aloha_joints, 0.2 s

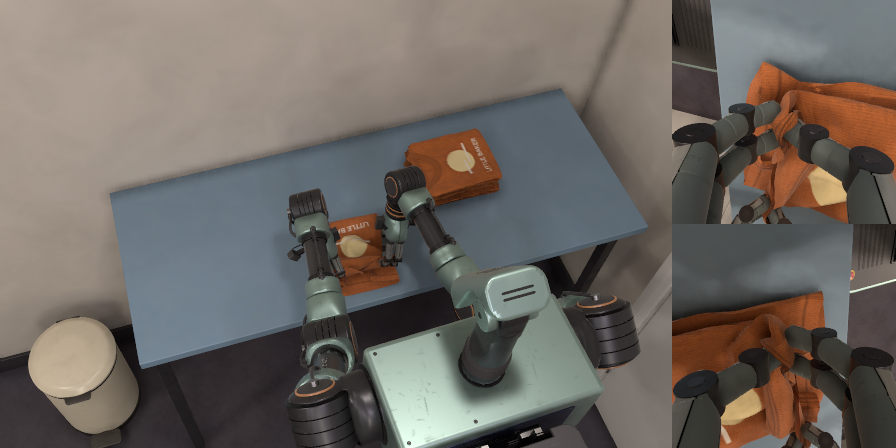R joints 37 -14 60 1 -106 -161, 554 -68 48, -18 19 -96, -97 14 21, 0, tips 0 -7 142, 12 8 145, -12 8 145. L joints 38 -15 58 1 -106 -165, 556 63 48, -19 -19 -96, 98 7 -21, 0, tips 0 6 143, 12 -10 146, -12 -9 145. Torso joints 746. Base. Camera -294 346 1616, 52 -18 -84, -31 -95 1
[0.660, -0.257, 1.013, 0.018, -1.844, -2.873, 0.00, 0.000, 0.006, 0.143, 0.012, -0.010, 0.146, -0.012, -0.009, 0.145, 0.640, -0.251, 1.049, 0.018, -1.853, -2.814, 0.00, 0.000, -0.007, 0.142, 0.012, 0.008, 0.145, -0.012, 0.008, 0.145, 0.746, 0.000, 0.000, 0.000]

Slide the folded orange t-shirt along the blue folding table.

[0.656, -0.261, 1.021, 0.010, -1.864, -2.873, 0.00, 0.000, 0.000, 0.139, 0.012, -0.002, 0.142, -0.012, -0.003, 0.142, 0.636, -0.252, 1.055, 0.023, -1.872, -2.815, 0.00, 0.000, -0.001, 0.138, 0.012, 0.002, 0.142, -0.012, 0.001, 0.141, 0.746, 0.000, 0.000, 0.000]
